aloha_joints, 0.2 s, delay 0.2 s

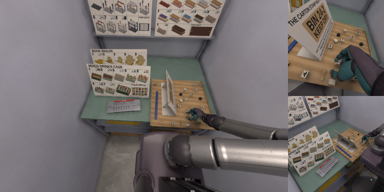R joints 96 53 40 130 61 9 -113, 318 -168 101, -1 40 -92, 98 -18 -8, 15, tips 15 26 123, 16 69 124, 6 43 73, -10 40 65, -21 39 59. Torso joints 821. Base. Head 3 57. Camera 10 155 843, 54 3 -84, 5 -100 0
[1.683, 0.931, 0.691, 2.265, 1.073, 0.153, -1.965, 0.16, 0.015, 0.026, 0.123, 0.016, 0.069, 0.124, 0.006, 0.043, 0.073, -0.010, 0.040, 0.065, -0.021, 0.039, 0.059, 0.821, 0.000, 0.000, 0.000, 0.048, 1.001]

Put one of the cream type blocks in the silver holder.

[1.673, 0.910, 0.927, 2.194, 1.149, -0.384, -1.583, 0.24, 0.014, 0.020, 0.124, 0.015, 0.073, 0.125, 0.006, 0.043, 0.074, -0.010, 0.040, 0.066, -0.021, 0.039, 0.060, 0.819, 0.000, 0.000, 0.000, 0.048, 1.001]
